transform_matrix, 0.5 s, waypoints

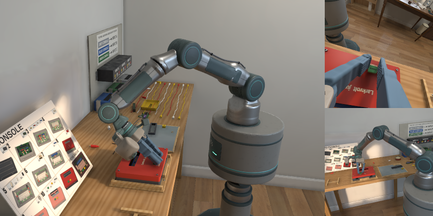R 513 311 68, -69 32 -65, 37 93 6, 21. Base. Camera 745 1328 660, -22 -91 -35, -98 22 4
matrix: -0.617 0.372 -0.693 0.513 0.200 0.926 0.319 0.311 0.761 0.058 -0.646 0.068; gripper: 0.021
base: 0.000 0.000 0.000

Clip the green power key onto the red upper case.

matrix: -0.618 0.372 -0.693 0.510 0.200 0.926 0.319 0.311 0.760 0.059 -0.647 0.058; gripper: 0.013
